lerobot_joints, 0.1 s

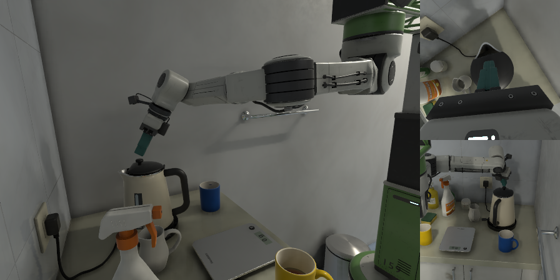R joints -15 88 93 95 119 71 -62, 952 -289 272, 46 -20 -87, -39 -92 0, 0. Torso joints 574. Camera 1043 422 444, -41 -89 -21, -90 43 -4
{"j1.pos": -15.4, "j2.pos": 87.7, "j3.pos": 93.3, "j4.pos": 95.2, "j5.pos": 118.7, "j6.pos": 71.3, "j7.pos": -62.0, "grip.pos": 0, "t1.pos": 574.4}

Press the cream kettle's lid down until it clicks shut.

{"j1.pos": -14.6, "j2.pos": 86.9, "j3.pos": 93.9, "j4.pos": 93.0, "j5.pos": 119.5, "j6.pos": 70.1, "j7.pos": -61.2, "grip.pos": 0, "t1.pos": 574.4}
